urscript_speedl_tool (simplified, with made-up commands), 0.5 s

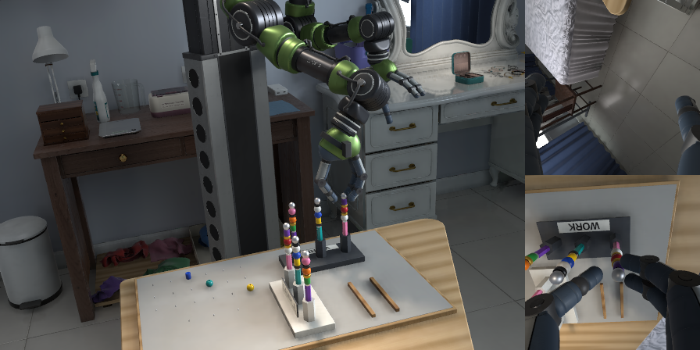R 131 501 1118, 0 100 0, 96 0 29, 19, tips 0 -19 145, 12 16 146, -12 19 147. L 358 424 1516, 38 76 -53, -40 65 64, 126, tips 0 75 145, 12 -74 147, -12 -74 147. Base. Camera 670, -3 37 93, 100 9 0

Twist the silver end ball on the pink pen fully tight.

right: speedl(in_tool([0.004, 0.001, -0.037, 0.00, 0.00, -0.01]), a=5)
right: rq_move(153)
right: set_thumb([0.000, -0.032, 0.000])
right: set_index([0.000, 0.027, 0.000])
right: set_middle([0.000, 0.029, 0.000])
left: speedl(in_tool([0.000, 0.000, 0.000, 0.00, 0.00, 0.00]), a=5)
left: rq_move(0)
left: set_thumb([0.000, 0.000, 0.000])
left: set_index([0.000, 0.000, 0.000])
left: set_middle([0.000, 0.000, 0.000])
set_base([0.000, 0.000, 0.000])
